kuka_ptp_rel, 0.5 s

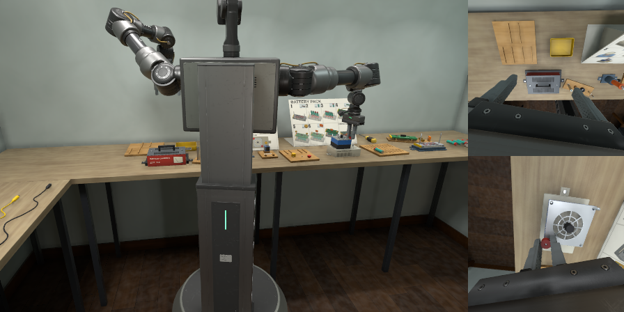R joints 96 62 -112 65 -76 10 150, 496 -619 913, -1 0 -100, 83 56 -1, 18. L joints -35 135 41 114 -71 31 149, 455 378 1139, 0 0 -100, 0 -100 0, 110. Torso joints 759. Base. Camera -1122 -106 1356, 94 8 -34, 8 -100 0

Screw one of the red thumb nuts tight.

R: PTP_REL {A1 0.87, A2 0.03, A3 -1.63, A4 0.45, A5 0.73, A6 0.64, A7 1.37}
R: GRIP(33.0)
L: PTP_REL {A1 0.05, A2 -0.02, A3 0.02, A4 0.08, A5 -0.01, A6 0.00, A7 0.06}
